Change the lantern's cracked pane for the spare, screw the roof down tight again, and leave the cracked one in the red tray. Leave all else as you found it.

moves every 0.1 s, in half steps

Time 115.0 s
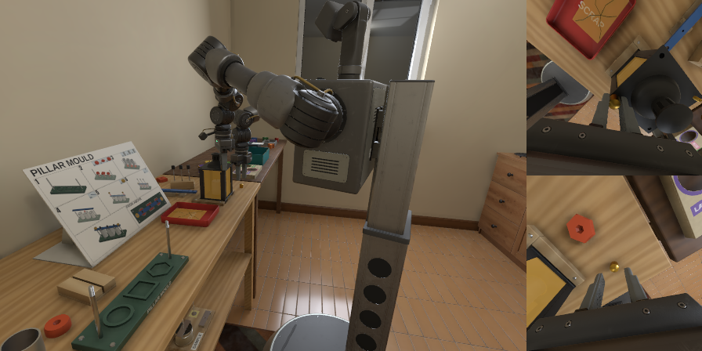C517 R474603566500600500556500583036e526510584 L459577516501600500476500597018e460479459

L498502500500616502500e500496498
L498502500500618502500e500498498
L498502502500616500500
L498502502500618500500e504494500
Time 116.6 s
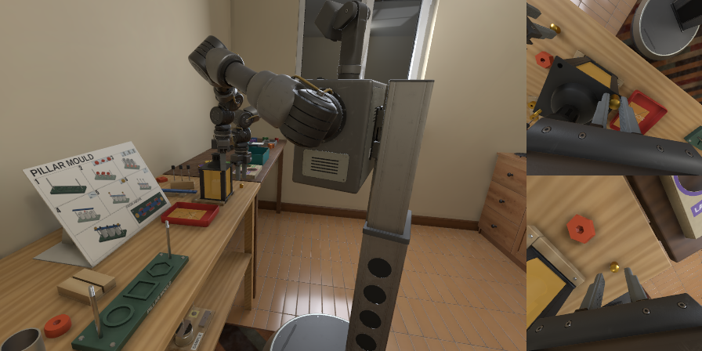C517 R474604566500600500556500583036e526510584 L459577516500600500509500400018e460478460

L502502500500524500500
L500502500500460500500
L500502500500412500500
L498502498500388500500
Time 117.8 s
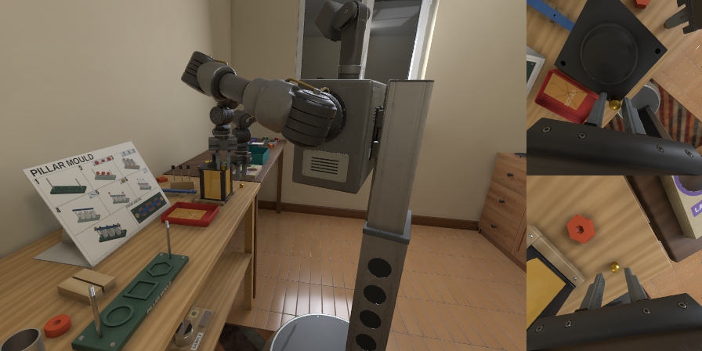C517 R474604566500600500556500583036e526510584 L459577516500600500594500535028e454489458

L502502500500384500500e502494500
L500502500500382500500e502496500
L500502500500384500500e502494500
L500502500500384500500e500498500
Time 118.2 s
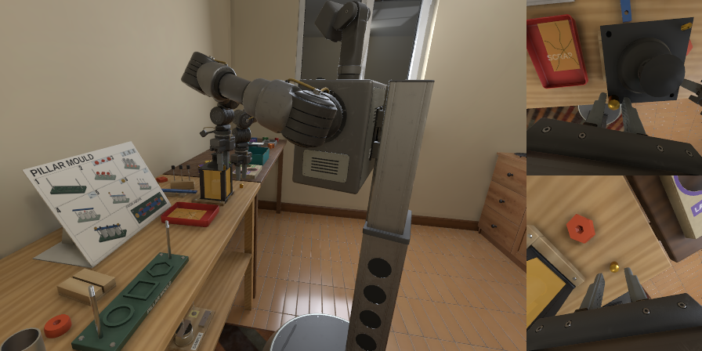C517 R474604566500600500556500583036e526510584 L459577517500600500538500592028e454489458

L500502500500384500500e502494500
L500502498500382500500e502494500
L500502500500384500500e502494500
L500502500500382500500e502494500
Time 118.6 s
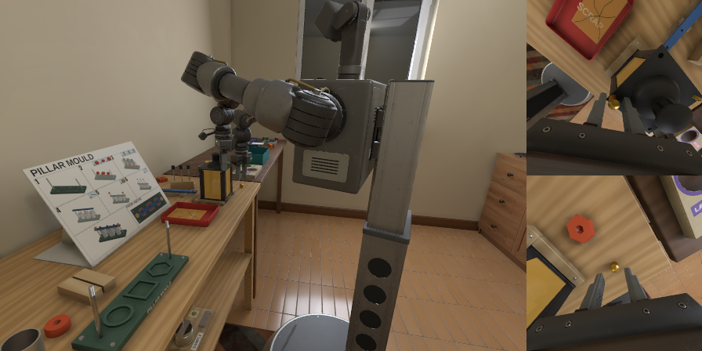C517 R474604566500600500556500583036e526510584 L459577517500600500457500590028e454489458

L500502500500384500500e502494500
L500502498500382500500e502494500
L500502498500384500500e502494500
L500502500500382500500e500498500
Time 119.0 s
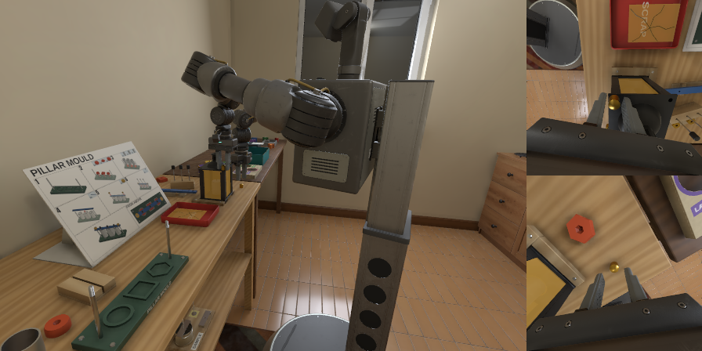C517 R474604566500600500556500583036e526510584 L459577516500600500404500529028e454489458

L500500500500384500500e502494500
L500502500500382500500
L500502500500392500472e496508498
L500502500500428500500
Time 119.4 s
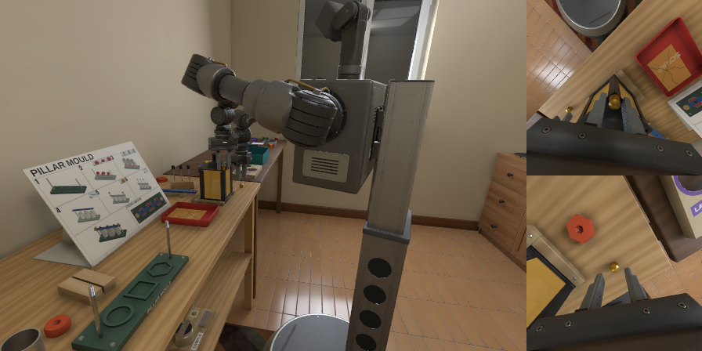C517 R474604566500600500556500583036e526510584 L459577517500600500413500451028e453491458

L500502498500470500500e502490498
hold
L502502498500500500500
hold
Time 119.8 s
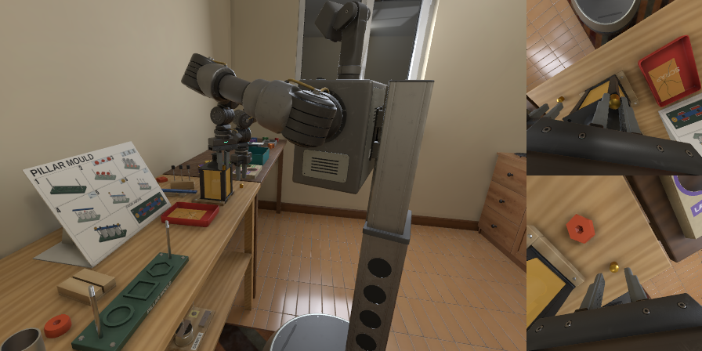C517 R474604566500600500556500583036e526510584 L459577517500600500420500440018e454490458

hold
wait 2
L502502498500546500500
L502502498500592500500
L502502498500616500500e514466502
